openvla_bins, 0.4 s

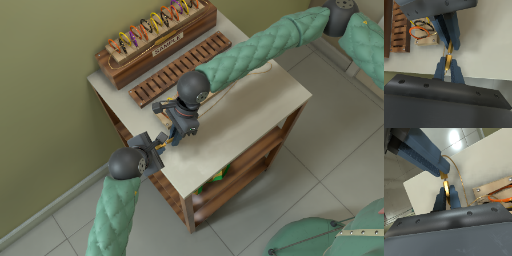R -56 36 1064, -28 69 66, -48 -70 53, 10. L -99 56 1040, 29 -16 94, 46 89 2, 15. Camera 1017, -2 -42 -91

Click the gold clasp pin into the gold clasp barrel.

126 129 127 114 133 126 1 129 128 128 144 121 131 0
